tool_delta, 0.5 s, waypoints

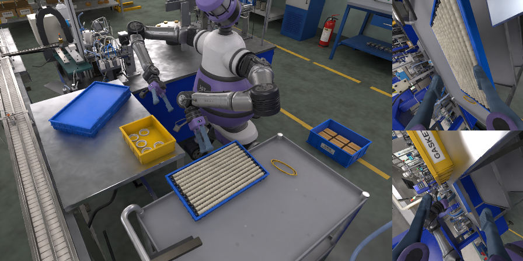R -157 717 1044, 36 33 -87, 50 72 48, 100. L 38 730 763, 35 66 -66, -26 75 61, 65. Camera 1699, 0 64 77, 100 0 0

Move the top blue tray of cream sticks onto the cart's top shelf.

R499500500500499501500 L504547512509490486500
